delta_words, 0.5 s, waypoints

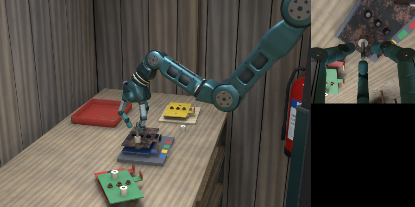R -67 579 1385, 0 100 0, 100 0 -6, 32, tips 0 -25 152, 21 12 152, -21 12 153. Base. Camera 1555, 0 34 94, 100 0 0

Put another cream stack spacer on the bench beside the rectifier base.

R down 46 tipaway 0 open 1t500500500i500500500m500500500 B500500500
